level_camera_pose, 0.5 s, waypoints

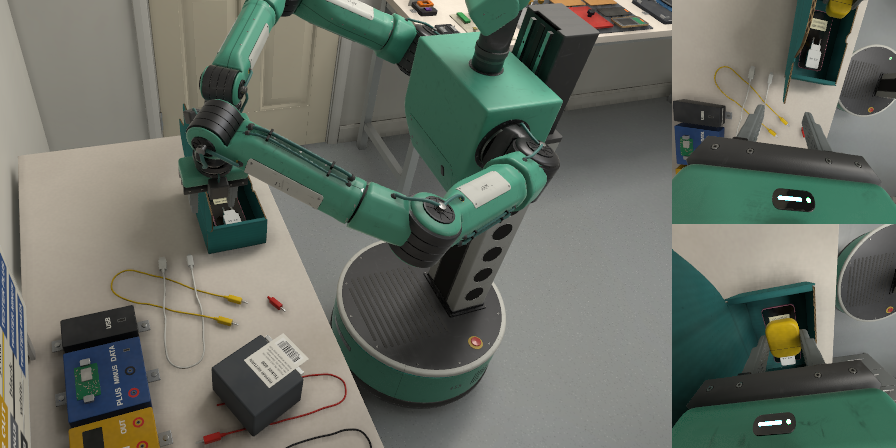R -149 867 1033, 1 100 0, 93 -1 38, 45. L -140 764 801, -8 97 22, 93 0 37, 56. Base. Camera 979, 8 70 71, 99 -12 0
R463717508501600500593499538045 L465691450492597522593500537056 B500500500

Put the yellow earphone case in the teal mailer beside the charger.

R461730507500600501592499539034 L465691450492597522593500536056
